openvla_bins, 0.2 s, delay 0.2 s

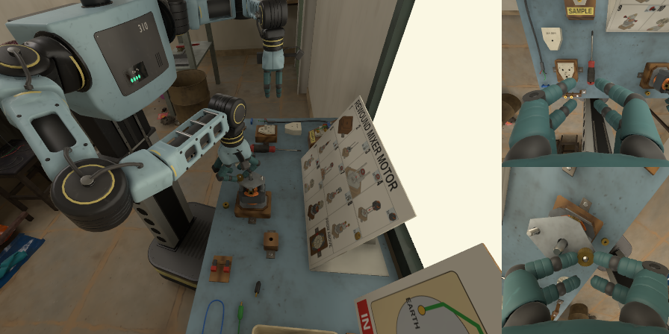R -37 28 682, 7 71 70, -91 34 -25, 15, tips 18 -15 110, 19 16 110, -19 15 109, -19 -15 109. L 76 -257 780, 7 71 70, -10 70 -70, 25, tips 19 21 131, 19 -21 131, -19 -21 131, -19 21 131. Base. Camera 619, -7 -71 -70

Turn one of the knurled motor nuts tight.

127 124 123 127 123 124 0 129 128 128 128 128 127 128 128 128 128 128 128 128 128 128 128 128 128 57 128 128 128 128 128 128 128 128 128 128 128 128 128 128 128
